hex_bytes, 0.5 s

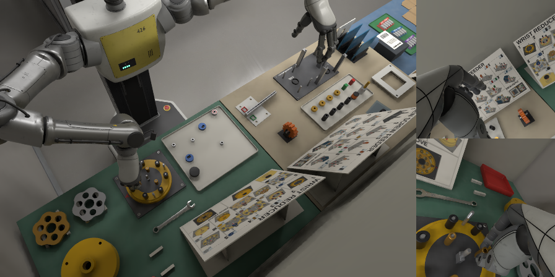R -209 962 321, 0 100 0, 3 0 -100, 1, tips 16 38 134, 17 61 136, 7 49 68, -11 46 60. L 334 620 656, 0 100 0, -60 0 80, 104, tips 9 10 133, 25 -112 135, 7 -113 135, -11 -113 131. Base. Camera 1025, 4 88 46, 100 -4 0

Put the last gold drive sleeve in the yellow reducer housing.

7FD80283F800800800FFF800800800800800800800800800800800800800800800800800800000800800800800800800800800800800800800800800800
